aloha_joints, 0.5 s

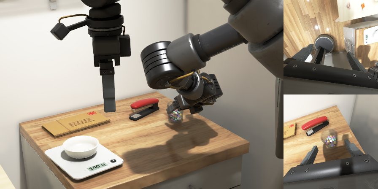R joints 67 -7 128 106 -14 -54 95, 431 -621 939, 51 -61 -60, -77 -64 0, 88. L joints 134 9 -119 113 -54 32 -147, 448 82 1251, 0 0 -100, 34 -94 0, 110. Torso joints 891. Camera 159 893 1573, 25 -90 -35, -97 -26 -3
[2.332, 0.162, -2.085, 1.973, -0.935, 0.557, -2.572, 1.00, 1.176, -0.125, 2.227, 1.851, -0.241, -0.948, 1.665, 0.80, 0.891]

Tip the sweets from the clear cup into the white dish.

[2.332, 0.163, -2.085, 1.974, -0.934, 0.557, -2.572, 1.00, 1.122, -0.048, 2.194, 1.636, -0.174, -0.831, 1.613, 0.63, 0.891]
